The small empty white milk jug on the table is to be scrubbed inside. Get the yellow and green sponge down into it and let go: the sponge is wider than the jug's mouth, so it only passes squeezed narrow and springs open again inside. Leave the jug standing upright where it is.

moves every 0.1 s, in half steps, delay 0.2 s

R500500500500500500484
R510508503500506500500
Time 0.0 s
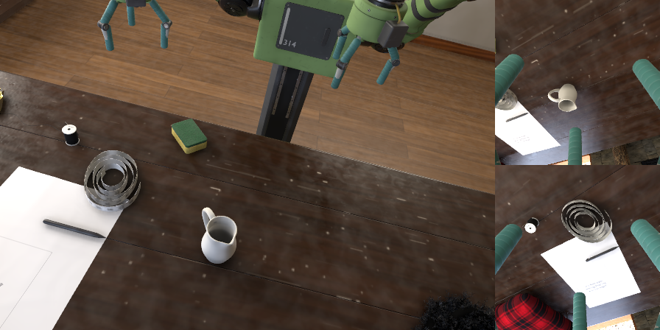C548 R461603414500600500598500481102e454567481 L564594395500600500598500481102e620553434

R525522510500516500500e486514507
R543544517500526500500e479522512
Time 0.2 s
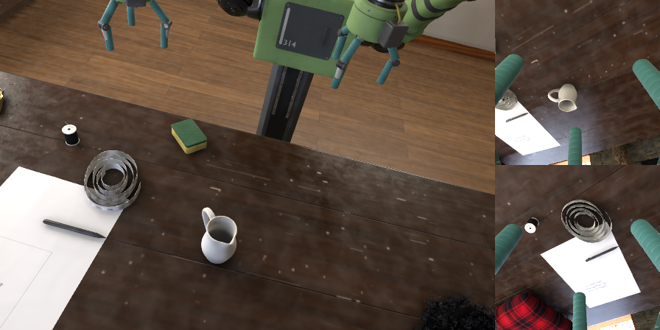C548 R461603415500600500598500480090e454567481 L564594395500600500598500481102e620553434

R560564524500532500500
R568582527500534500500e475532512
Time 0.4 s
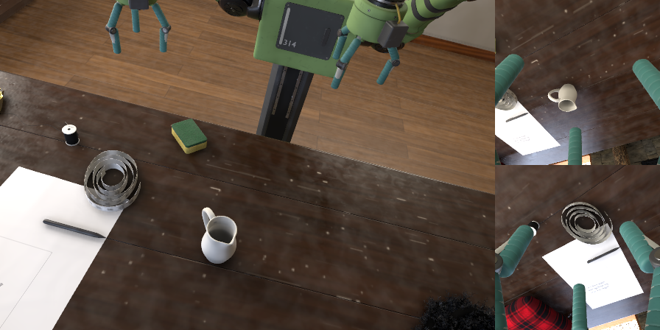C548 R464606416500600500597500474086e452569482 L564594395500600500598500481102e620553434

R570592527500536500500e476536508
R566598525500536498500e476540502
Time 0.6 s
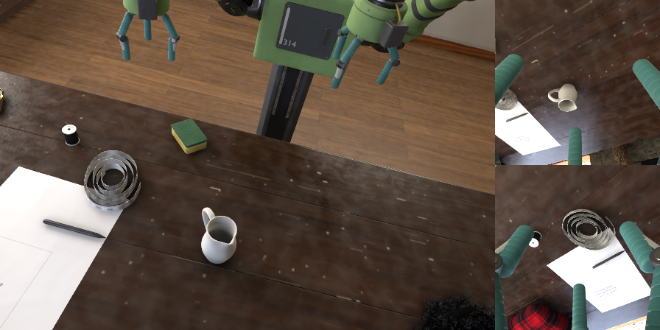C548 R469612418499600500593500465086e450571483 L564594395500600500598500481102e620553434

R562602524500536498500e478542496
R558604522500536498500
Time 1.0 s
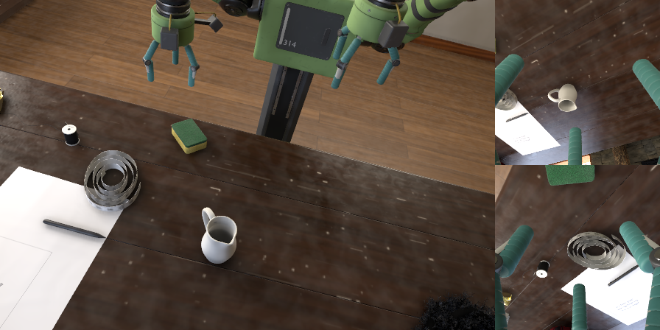C548 R480629422499600500584500446086e446577483 L564594395500600500598500481102e620553434

R545612519500538498500
R539612517500538498500
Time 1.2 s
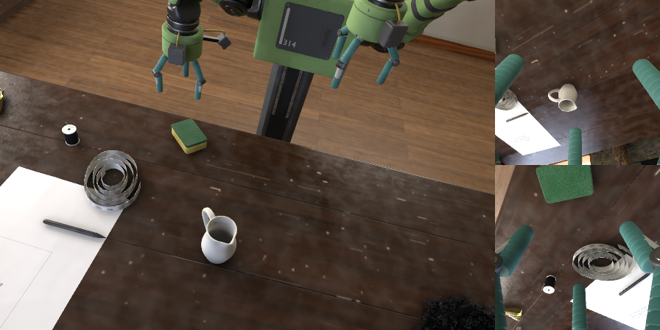C548 R484638423500600500578500437086e445580481 L564594395500600500598500481102e620553434

R533608514500536500500e494542472
R527594510500534500500e496540472
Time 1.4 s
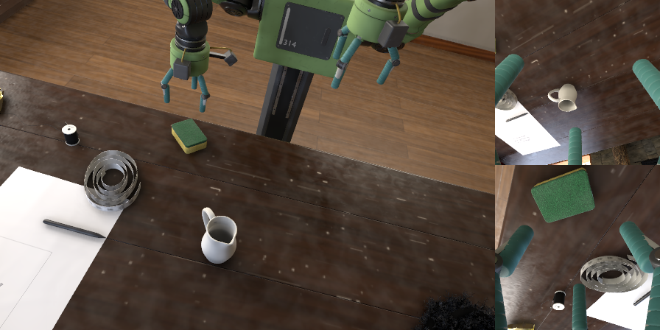C548 R488648425500600500570500429086e445584479 L564594395500600500598500481102e620553434

R521574507500530500500
R512548503498522498500
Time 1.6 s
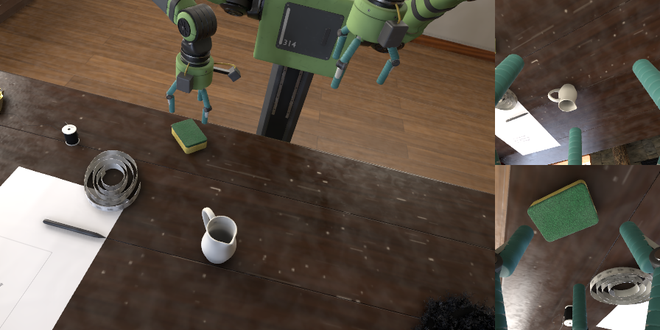C548 R490657426500600500563501422086e444587477 L564594395500600500598500481102e620553434

hold
hold
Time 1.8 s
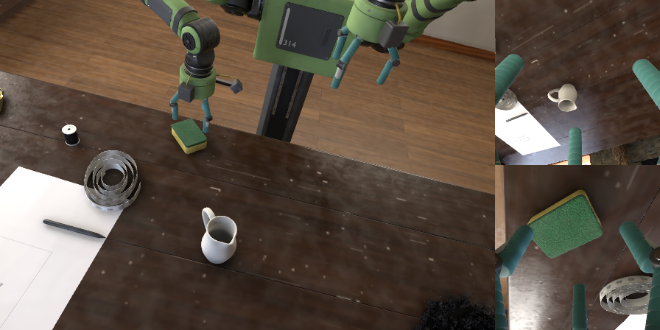C548 R492662426500600500557500418086e444589475 L564594395500600500598500481102e620553434

hold
hold
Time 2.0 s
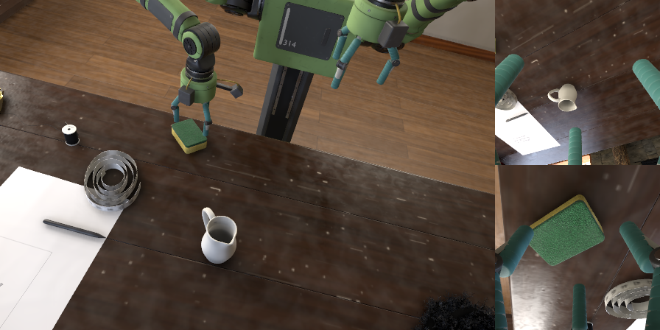C548 R492663426500600499555499417086e444590475 L564594395500600500598500481102e620553434

R500504500
R496518500
R492538503502500502500
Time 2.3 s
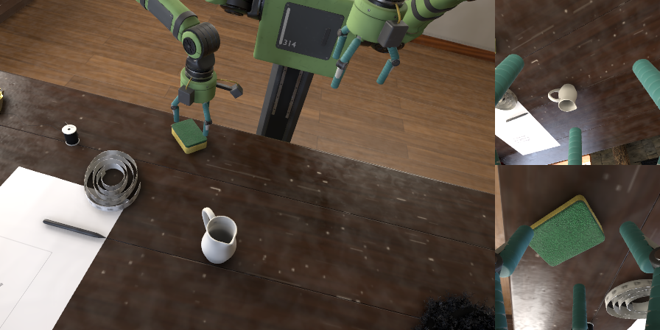C548 R492663426500600499555499417086e444590475 L564594395500600500598500481102e620553434

R492556503
R494564502e495538488
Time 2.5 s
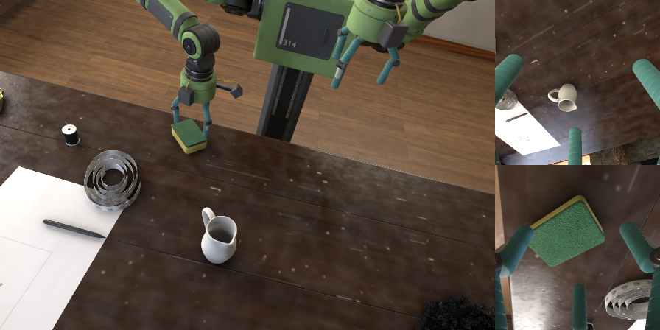C548 R492664426500600500555499417086e444591475 L564594395500600500598500481102e620553434

R496566500
R498564500
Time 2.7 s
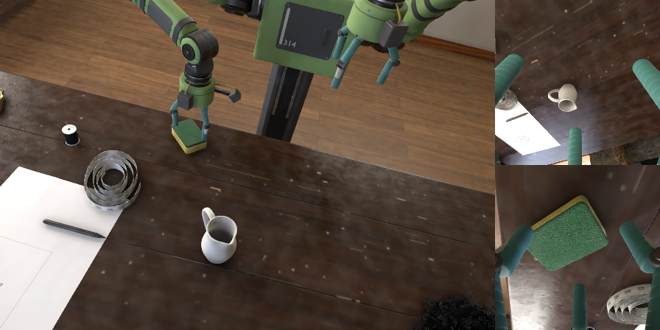C548 R491669427500600500555501417086e444593473 L564594395500600500598500481102e620553434

R498554500
R500540500
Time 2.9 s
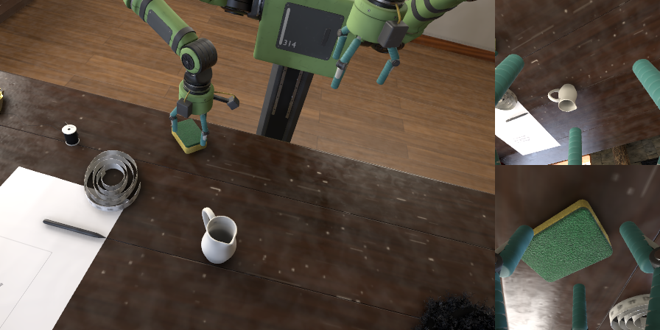C548 R491675427500600501555501417086e443597473 L564594395500600500598500481102e620553434

R500522500
hold
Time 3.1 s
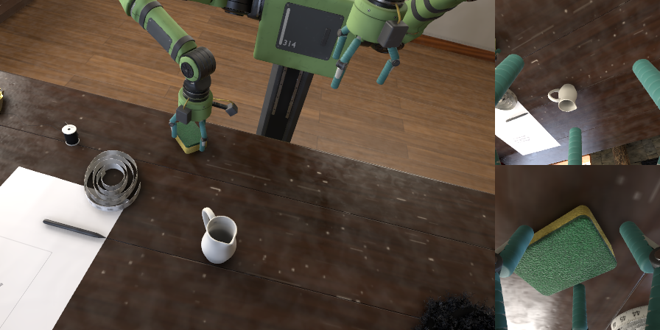C548 R491679427500600501555501417086e443599472 L564594395500600500598500481102e620553434

hold
R500500500500498500492
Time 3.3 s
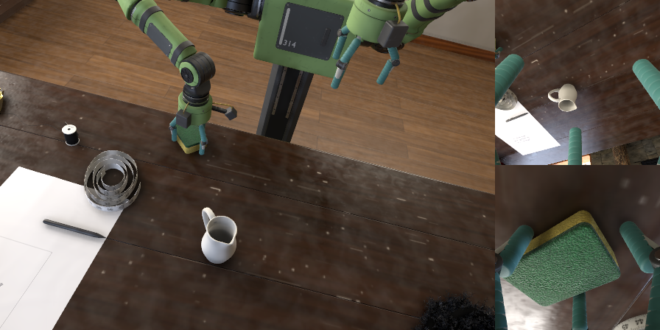C548 R491681427500600501555501417086e443599471 L564594395500600500598500481102e620553434

hold
R500500500
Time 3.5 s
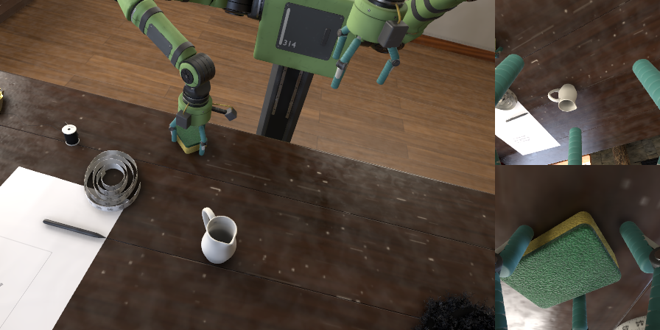C548 R491681427500600500555501417086e443599471 L564594395500600500598500481102e620553434

hold
R500500500500500500460
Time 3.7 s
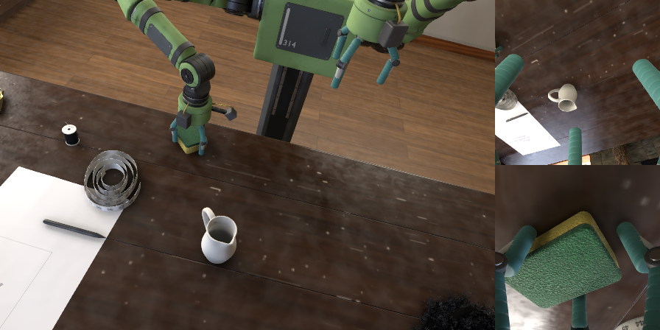C548 R491681427500600501556501417078e443599471 L564594395500600500598500481102e620553434

R500500500500500500460
R500500500500500500460
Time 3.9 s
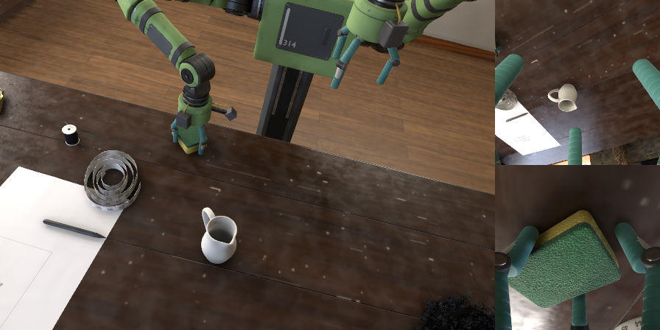C548 R491681427500600501556501417075e443599471 L564594395500600500598500481102e620553434

R500502500500500500490
R500504500500500500490
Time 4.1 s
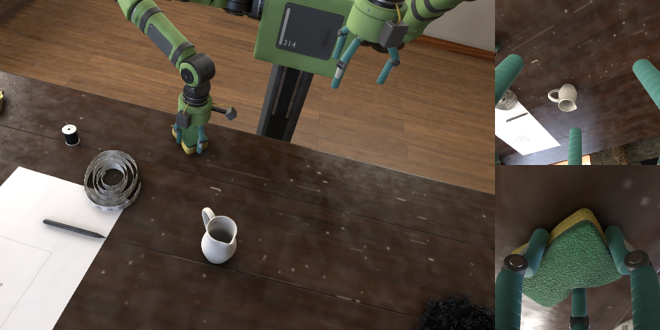C548 R491681427499600501556501417046e443599471 L564594395500600500598500481102e620553434

R500504500500500500490
R500504500500500500490
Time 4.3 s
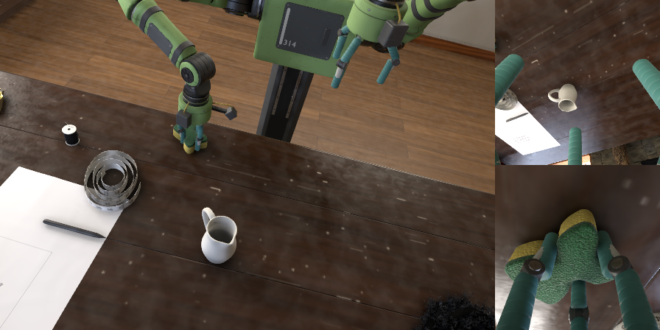C548 R491681427499600500556501417046e443599471 L564594395500600500598500481102e620553434

R500504500500500500490
R500504500500500498490
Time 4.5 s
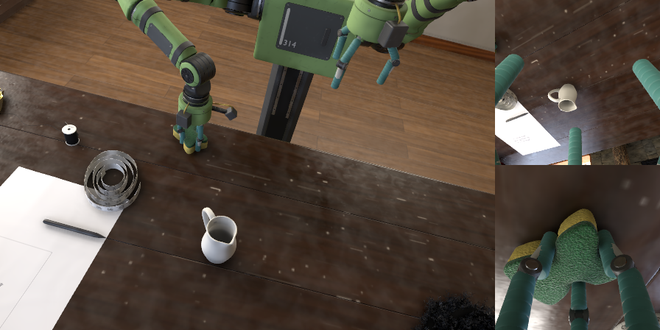C548 R491681427499600501556501417038e443599471 L564594395500600500598500481102e620553434

R500504500500500498490
R500504500500502498490
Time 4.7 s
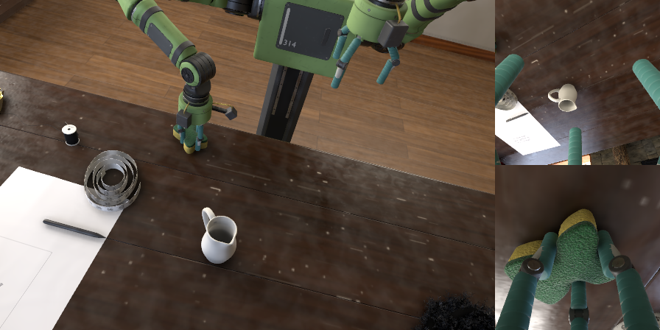C548 R491681427499600500556501417036e443599471 L564594395500600500598500481102e620553434

R500504500500500500490
R500504500500500500490
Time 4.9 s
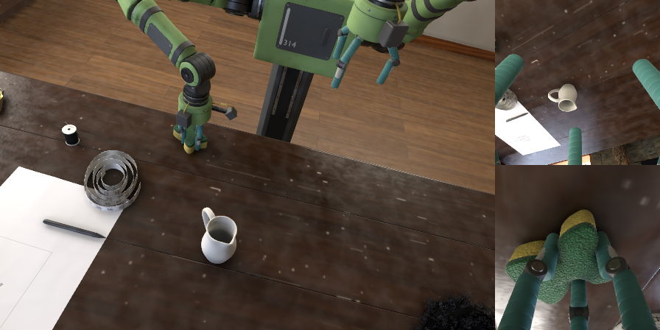C548 R491681427500600500556500417036e443599472 L564594395500600500598500481102e620553434

R500504500500500500490
R500504500500500500490
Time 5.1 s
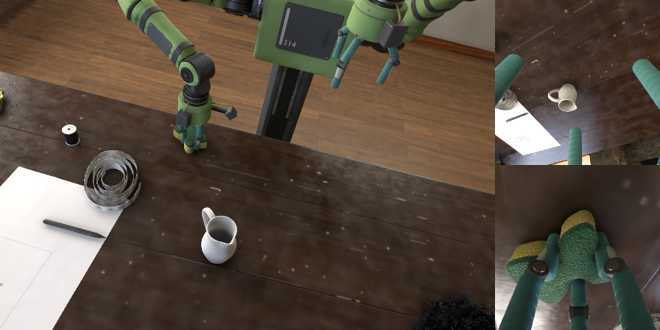C548 R491681427500600500556500417034e443599472 L564594395500600500598500481102e620553434

R500504500500500500490
R500504500500500500490
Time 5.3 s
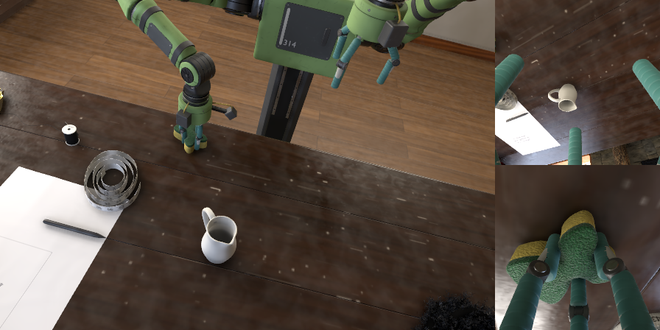C548 R491681427500600500556501417032e443599472 L564594395500600500598500481102e620553434

R500504500500500500490
hold
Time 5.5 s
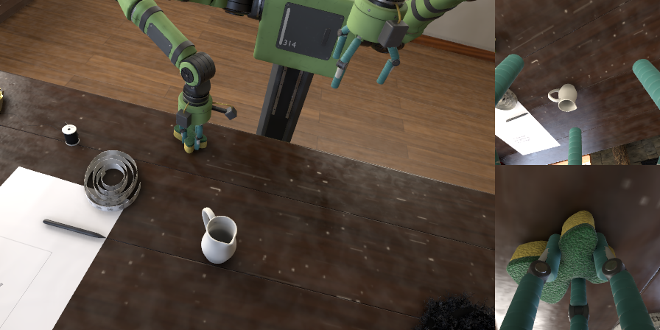C548 R491681427499600500556501417031e443599471 L564594395500600500598500481102e620553434

hold
hold
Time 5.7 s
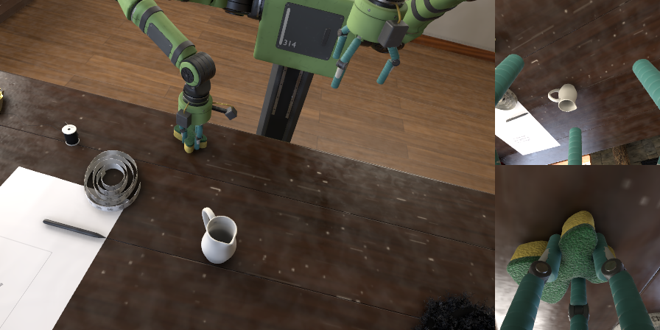C548 R491681427499600500556501417030e443599471 L564594395500600500598500481102e620553434

hold
hold
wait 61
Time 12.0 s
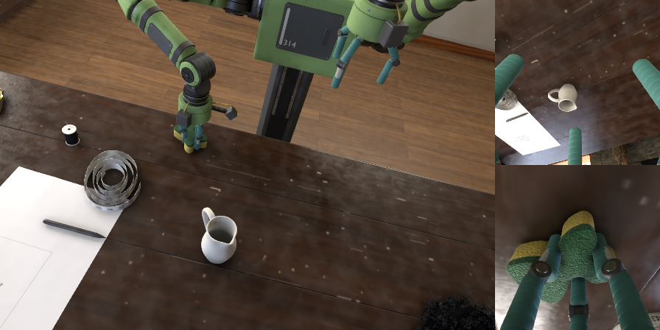C548 R491681427499600500556501417030e443599471 L564594395500600500598500481102e620553434

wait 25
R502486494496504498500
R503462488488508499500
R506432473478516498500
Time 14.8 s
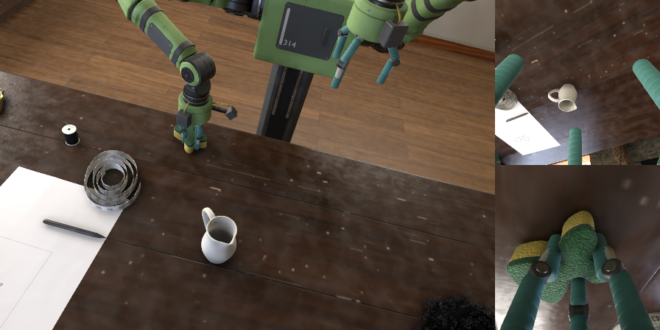C548 R491681427499600500556501417030e443599472 L564594395500600500598500481102e620553434

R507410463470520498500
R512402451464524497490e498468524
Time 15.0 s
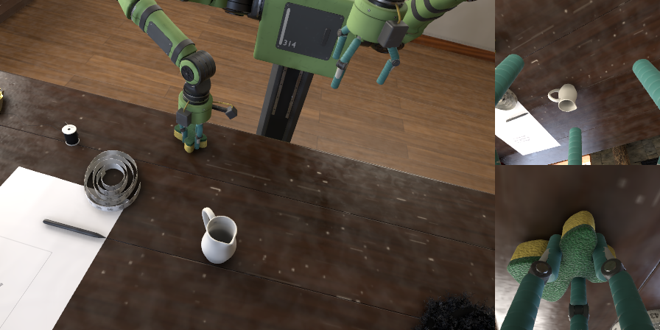C548 R491678426500600497554497416030e443598474 L564594395500600500598500481102e620553434

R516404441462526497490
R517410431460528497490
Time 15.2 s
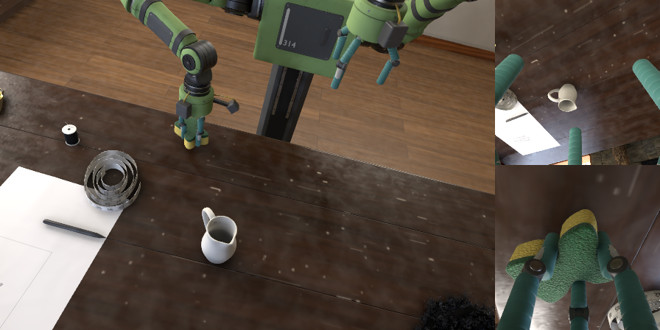C548 R492670422500599488548489413041e442596476 L564594395500600500598500481102e620553434

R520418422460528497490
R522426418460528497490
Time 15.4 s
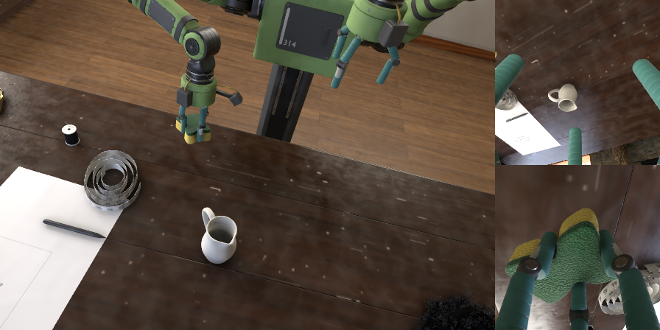C548 R493662417499597476541479411045e442593477 L564594395500600500598500481102e620553434

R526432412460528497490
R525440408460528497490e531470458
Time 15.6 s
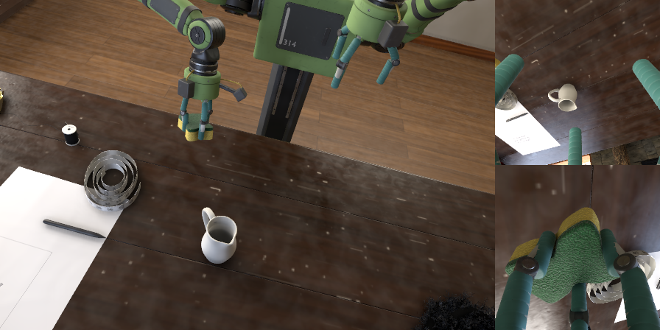C548 R494655411498594465534468411048e444590475 L564594395500600500598500481102e620553434

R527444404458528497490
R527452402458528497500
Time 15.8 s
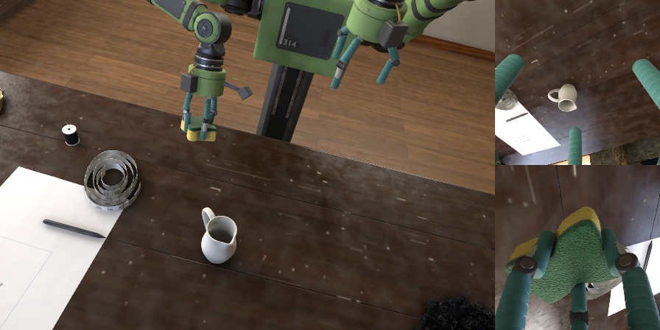C548 R496649404495589455526458413049e446588472 L564594395500600500598500481102e620553434

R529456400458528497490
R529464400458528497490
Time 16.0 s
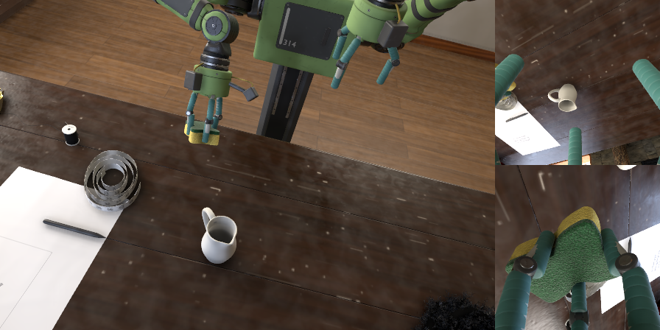C548 R499645396492583445519448417044e449586467 L564594395500600500598500481102e620553434

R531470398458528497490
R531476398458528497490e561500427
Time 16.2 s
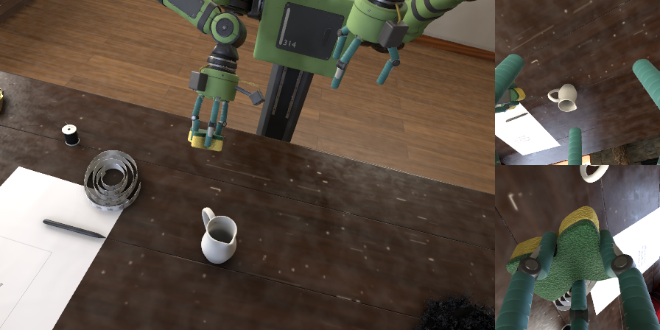C548 R501641387487576437512438423040e453585462 L564594395500600500598500481102e620553434

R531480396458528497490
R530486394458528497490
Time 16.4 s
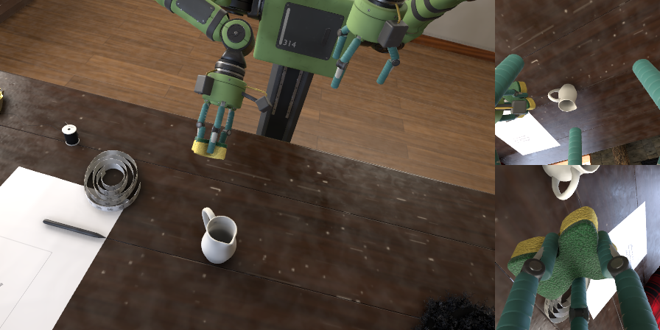C548 R503639379482568429505429430036e458585456 L564594395500600500598500481102e620553434

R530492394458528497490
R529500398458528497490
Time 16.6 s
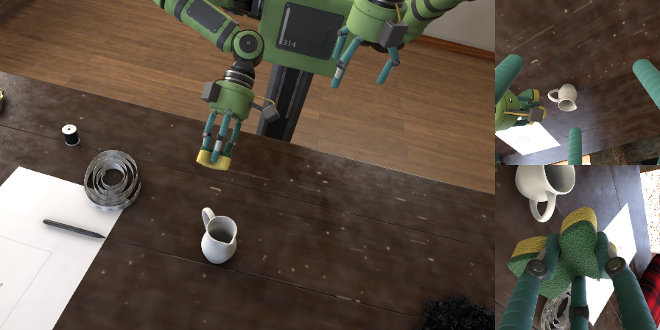C548 R506637370477560423499421439033e464586449 L564594395500600500598500481102e620553434

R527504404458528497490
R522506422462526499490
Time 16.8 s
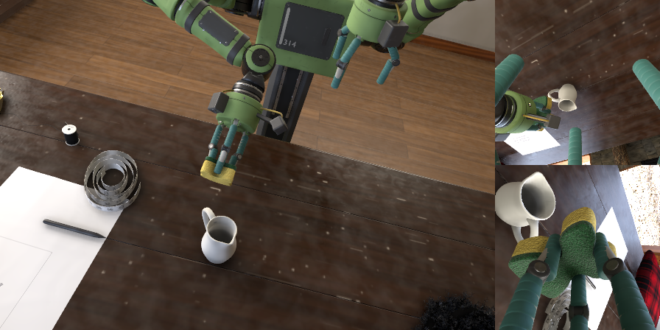C548 R508636361471551419494414449031e471589443 L564594395500600500598500481102e620553434

R518508445468522498490
R510506469480514499490
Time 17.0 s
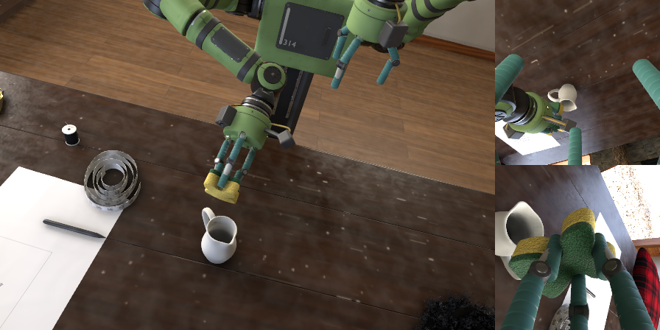C548 R511636353465541416489409460030e478593437 L564594395500600500598500481102e620553434

hold
hold
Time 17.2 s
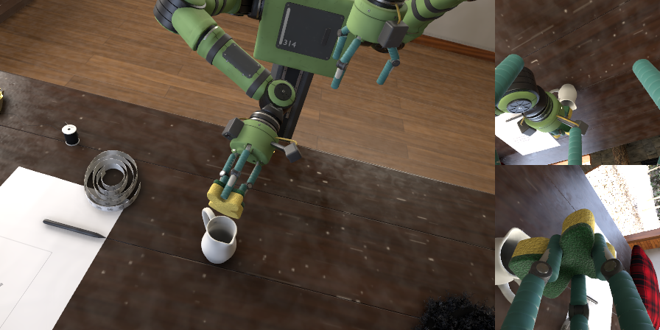C548 R512637348459533415487406469029e482596435 L564594395500600500598500481102e620553434

hold
hold
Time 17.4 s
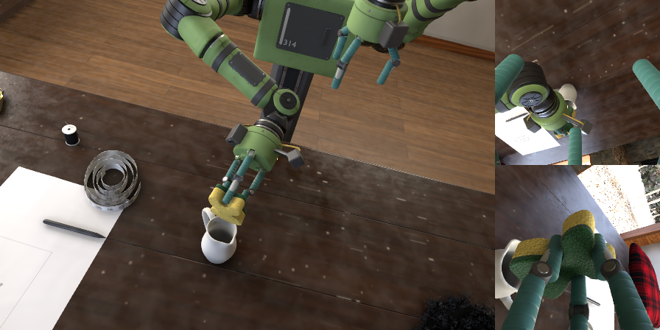C548 R513637347458531415486405472029e483597434 L564594395500600500598500481102e620553434

hold
hold
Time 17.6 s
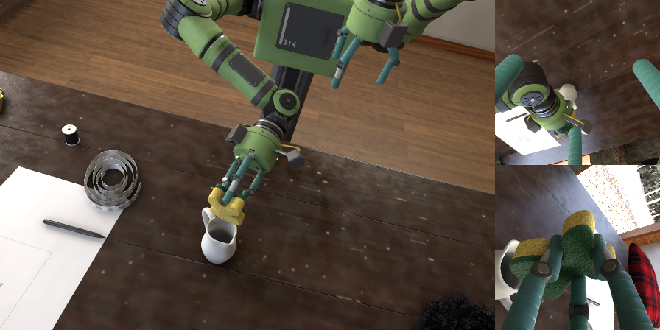C548 R513637347458531415486405472029e483597434 L564594395500600500598500481102e620553434

R500500500
hold
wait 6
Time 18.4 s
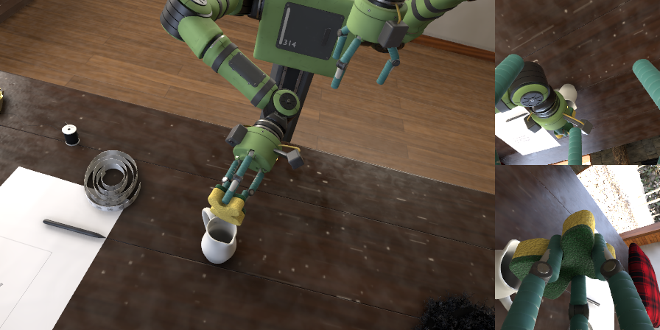C548 R513637347458531415486405472029e483597434 L564594395500600500598500481102e620553434

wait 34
R498508496486500507500
R498518494475500512500
R500532494467500516500e527534484
R502538498467500516500e543516483
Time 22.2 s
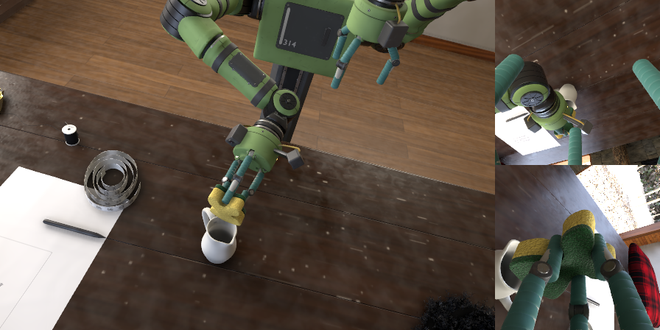C548 R512637347457528414488404475029e483598434 L564594395500600500598500481102e620553434

R502540500475500512500e547504485
R500538502484500507500e541502487
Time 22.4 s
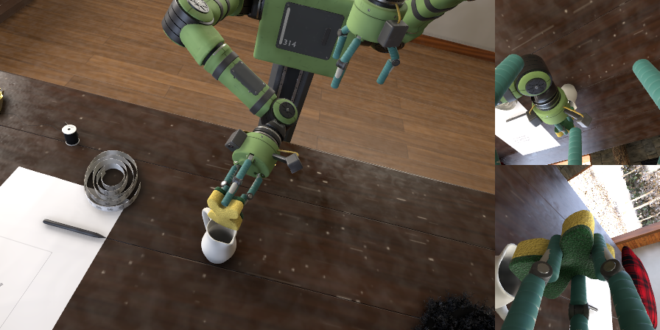C548 R512640346456517412492402485029e486601432 L564594395500600500598500481102e620553434

R498536500492500503500e531508490
R498538500e524510492
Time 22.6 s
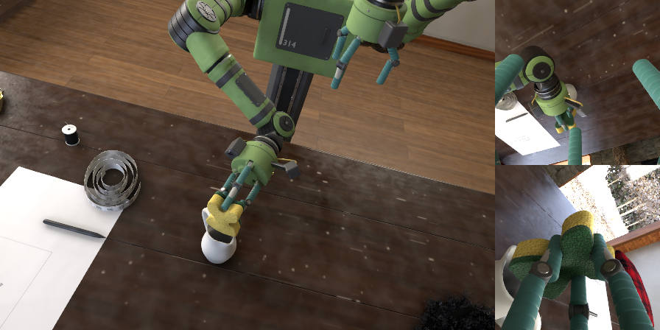C548 R513644346456509411496400492029e490601431 L564594395500600500598500481102e620553434

R500536500
R500536500502500500500
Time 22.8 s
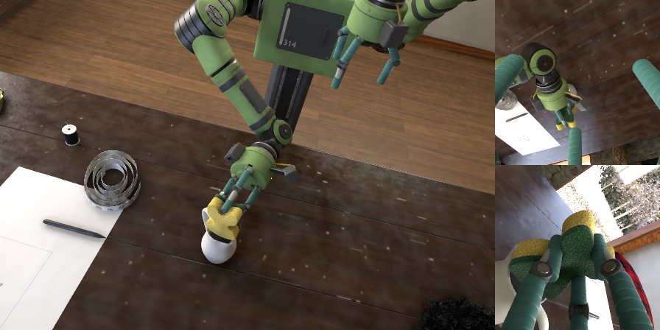C548 R512647346456507410497400494029e492601430 L564594395500600500598500481102e620553434

R502536500
R500534500e510510497
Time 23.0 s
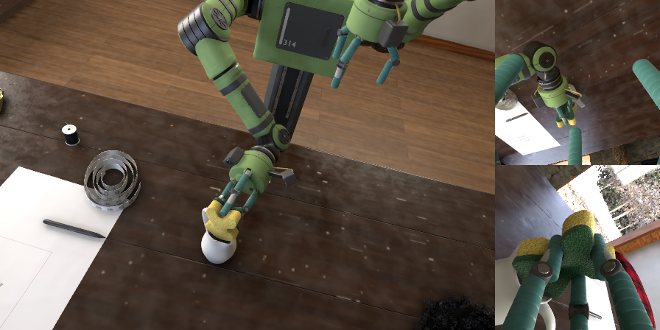C548 R512649346456506410497400495028e494603430 L564594395500600500598500481102e620553434

R500528500
R502524500
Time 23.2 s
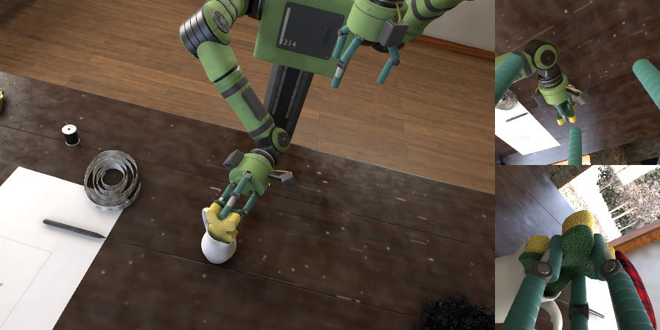C548 R512651346456506411497400495028e494604430 L564594395500600500598500481102e620553434

R504518500
hold
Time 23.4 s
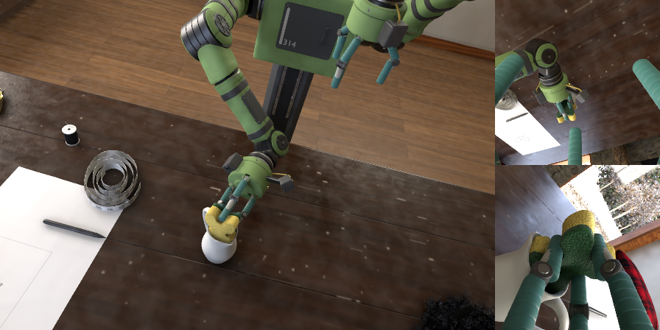C548 R512653346456506411497400495028e495604429 L564594395500600500598500481102e620553434

hold
R500504500502500500511
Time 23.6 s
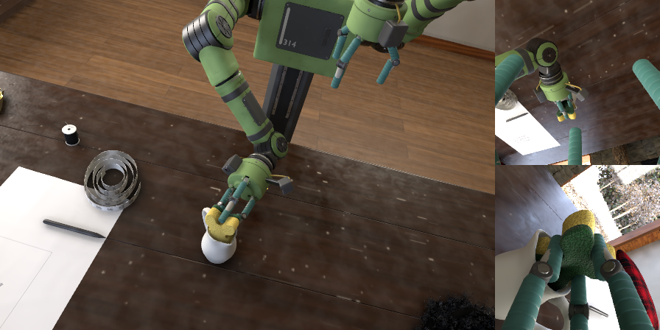C548 R512654346456506411497400495028e495605429 L564594395500600500598500481102e620553434

R500500500
R500498500502500500515
